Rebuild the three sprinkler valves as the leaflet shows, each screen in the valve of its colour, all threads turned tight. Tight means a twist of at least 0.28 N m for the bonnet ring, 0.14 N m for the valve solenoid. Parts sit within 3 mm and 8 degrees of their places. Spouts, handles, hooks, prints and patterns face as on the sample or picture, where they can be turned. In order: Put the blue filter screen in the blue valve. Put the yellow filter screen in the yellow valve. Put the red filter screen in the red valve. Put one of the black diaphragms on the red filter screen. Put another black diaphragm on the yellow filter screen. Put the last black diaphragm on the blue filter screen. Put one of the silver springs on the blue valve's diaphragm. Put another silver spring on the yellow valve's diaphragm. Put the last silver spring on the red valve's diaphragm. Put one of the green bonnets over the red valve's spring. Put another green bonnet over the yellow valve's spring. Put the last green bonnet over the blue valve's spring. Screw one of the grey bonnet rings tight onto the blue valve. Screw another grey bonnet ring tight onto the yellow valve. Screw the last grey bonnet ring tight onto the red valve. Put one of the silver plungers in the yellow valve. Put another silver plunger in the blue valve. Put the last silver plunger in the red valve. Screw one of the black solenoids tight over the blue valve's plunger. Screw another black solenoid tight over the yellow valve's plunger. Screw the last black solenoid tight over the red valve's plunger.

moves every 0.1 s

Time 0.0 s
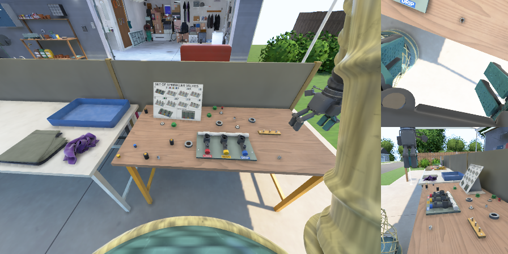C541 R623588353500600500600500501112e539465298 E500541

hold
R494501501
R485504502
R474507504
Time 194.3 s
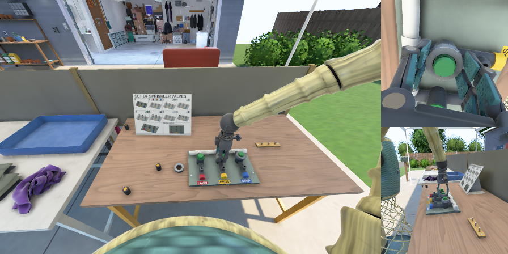C541 R542646360500600501491501400051e621506321 E500541

R500500499499493500500
R500500499499476500500e509509500
R500500500500458500500e514514500
R500501499500450500500e514515501
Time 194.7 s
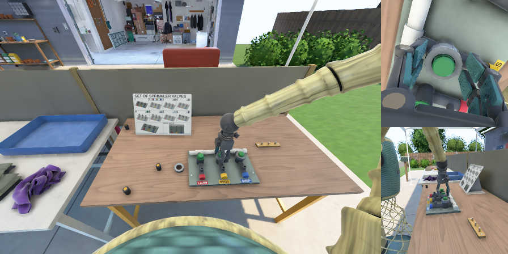C541 R543646360500600500526500403061e625510321 E500541

R500500500500449500500e513513500
R500500500500449500500e512514500
R500500500500449500500e511513500
R500500500500448500500e510512500
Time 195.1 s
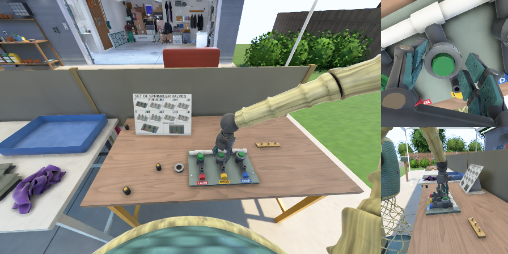C541 R543646360500600500586500449061e630516321 E500541

R499500500500449500500e509512500
R499500500500449500500e508511500
R500500500500449500500e508510500
R500500500500449500500e506510501
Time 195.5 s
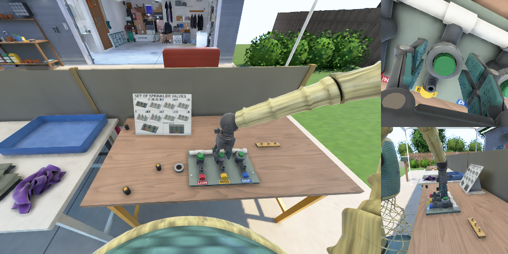C541 R543646360500600500597500524061e634520321 E500541

R500500500501449500500e507510500
R500500500501449500500
R500500499500448500500e505509500
R499500500500448500500e506510500
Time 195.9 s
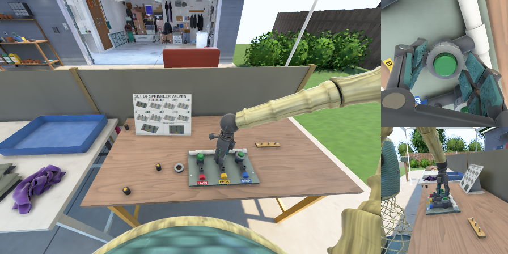C541 R543646360500600500552500585061e637524321 E500541

R500500500500449500500e506508499
R500500500500449500500e505508500
R499500500500449500500e505508500
R500500500500449500500e504507500
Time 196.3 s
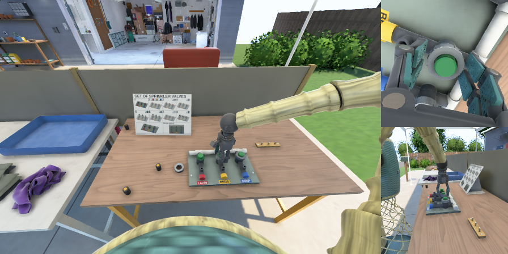C541 R542646360500600500477500597061e639528321 E500541

R500500500500449499500e505507500
R500500500500449500500
R500500500500449500500e504506499
R500500500500449500500
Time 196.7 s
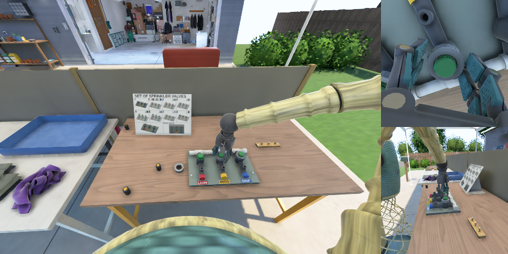C541 R543646360500600500416500554061e641530321 E500541

R500500500500449500500e504506500
R499500500500449500500
R500500500500449500500e504507500
R500500500500448500500
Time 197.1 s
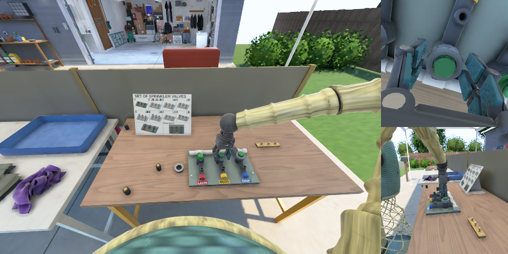C541 R543646360500600500402500479061e642533321 E500541

R500500500500448500500e504506499
R499500500500449500500
R500500500500462500500e502506500
R500499500500480500486
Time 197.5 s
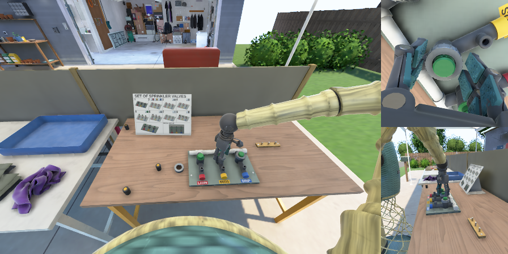C541 R542646360500600500436500423061e643535321 E500541

R500500499500506500500
R500500500500532500500e498497500
R499500499500546500500
R500500500500550500500e498496500
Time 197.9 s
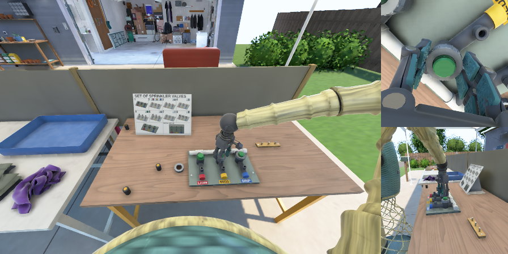C541 R543646360500600500416501446051e642534321 E500541

R500500500500551500495
R500500500500551500500e498496500
R500500500500550500500
R501500500500550500500e498495500
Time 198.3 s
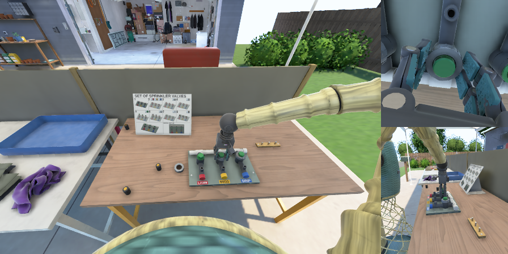C541 R542646360501600500402500520051e641531321 E500541

R501500500500550500500
R501500500500550500500e499494499
R501500500501550500500
R501500500501550500500e498495499
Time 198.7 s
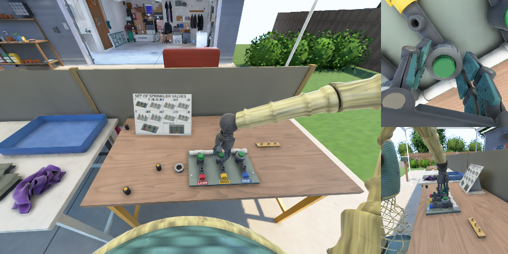C541 R542646360500600500442500582051e639529321 E500541

R501500499500550500500e494489499
R502500499500544500500e482472500
R502500499500531499500e476466501
R502500499500521499500e480473500
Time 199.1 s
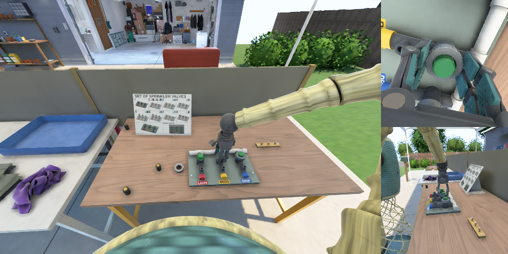C541 R542647360499600500497500600051e633520321 E500541

R502500498500517499500
R502500498500517499500
R502500498500517499500
R502500498500519499500
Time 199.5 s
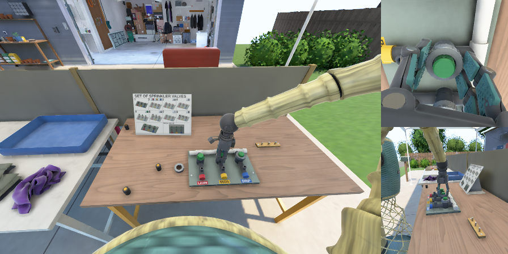C541 R542646360500600501527500596051e630515321 E500541

R502500498500532499500e493492500
R502500498500545499500
R502500498499551500500e488487500
R502500498499552500500e487486500
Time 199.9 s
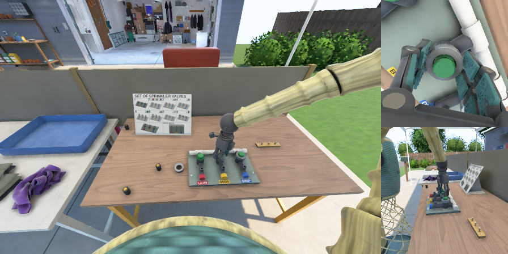C541 R542646360500600501571500571051e626510321 E500541

R502500497499552500500e485485499
R501500497499552500500e483485500
R501500497499553500500e482484500
R501500497499553500500
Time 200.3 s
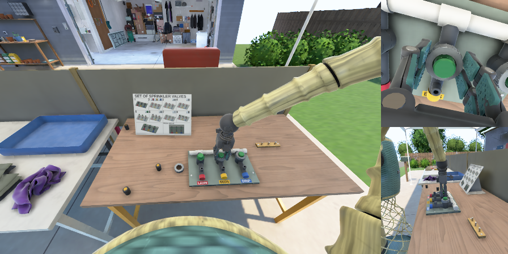C541 R542647360500600501599500489051e618503321 E500541

R501500497499553500500e478482499
R501500497499554500500
R501500497499555500500e472480499
R501500497499555500500e470480498
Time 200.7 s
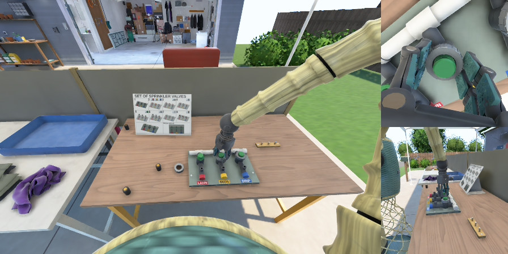C541 R542647360500600501560500420051e607495321 E500541

R501500498500555500500e464479498
R500500498500555500500
R500500498500541500500e468484498
R500500498500518499500
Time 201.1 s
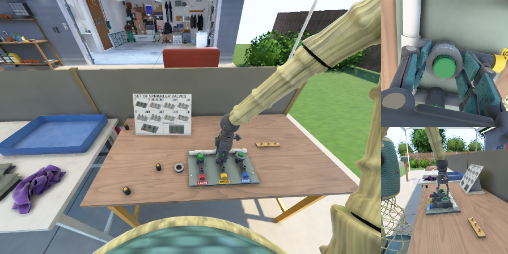C541 R543647360500600501490501401051e592487320 E500541

hold
hold
R500500500500500500500
hold
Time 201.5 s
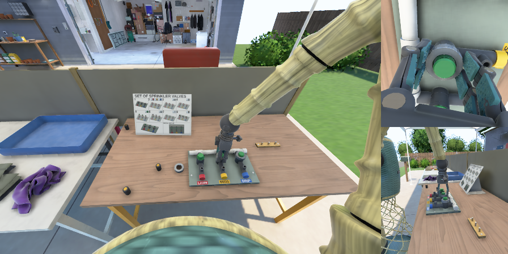C541 R542647360500600501485501401051e591486320 E500541

hold
hold
R500500499500497500510
R500500498500492500500
R500500498499474500500e521510501
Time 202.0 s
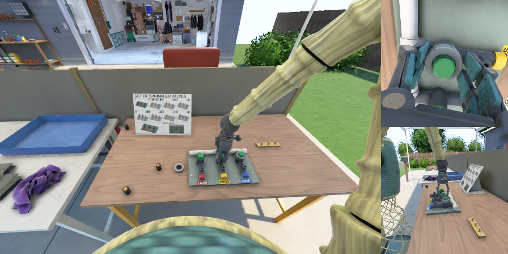C541 R542647360500600501491501400061e592487320 E500541

R500500500500456500500e536519502
R501501501500448500500e540523502
R500500500500446500500e536523502
R499500500500446500500e532522501
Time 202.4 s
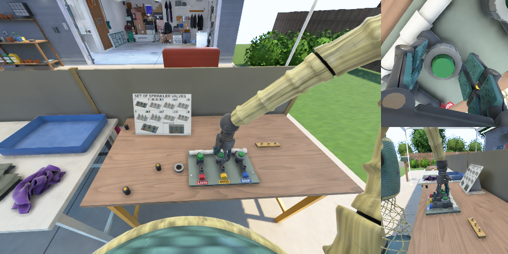C541 R542647360500600500551500414061e607495321 E500541

R499500500500446500500e528521501
R500500500500446500500e526521501
R500500500500447500500e523519501
R500500500500447500500
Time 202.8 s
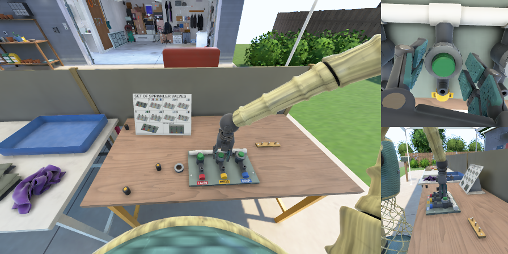C541 R542647360500600500598500479061e619504321 E500541

R499500500500448500500e516517501
R499500500500449500500
R500501499500450500500e515515500
R500500500500464500500
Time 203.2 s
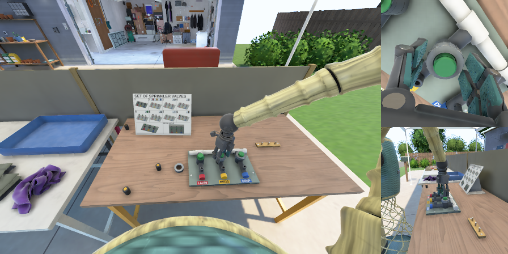C541 R542647360500600500578500562061e626511322 E500541

R500500500500484500483
R499500500500505500500
R499500500500522500500e496495500
R500500499500529500500
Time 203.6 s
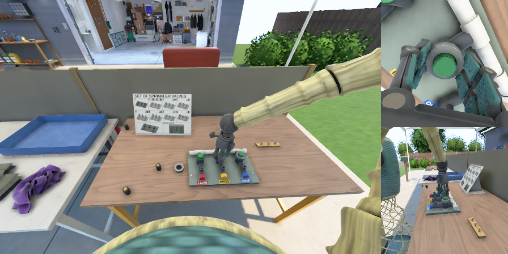C541 R542647360500600500575500566052e626511322 E500541

R500500500500530500500e493492500
R500500500500526500500
R500500500500520500490
R500500499500514500500
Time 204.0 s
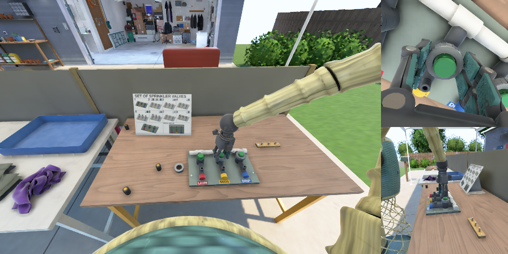C541 R542647360500600500596500528051e622508322 E500541

R500500499500509500500e499498499
R501500499500506500500
R501500499500506500500
R501500499500506500500
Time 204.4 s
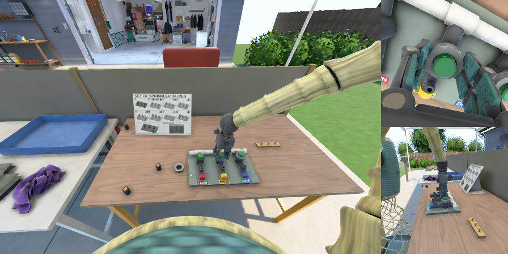C541 R542647360500600500599500517051e622507321 E500541

R500500499500505500500
R500500499500509500500
R501500499500513500500e497497500
R501500499500515500500
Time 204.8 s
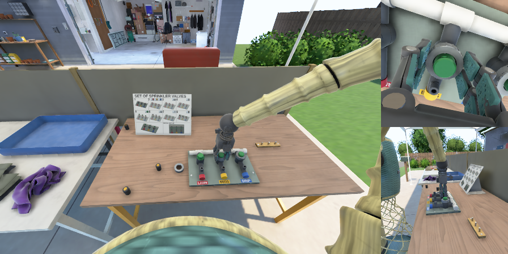C541 R542647360500600500600500503051e620506322 E500541

R501500499500516500500
R501500499500516500500e495496499
R500500500500498500500
hold
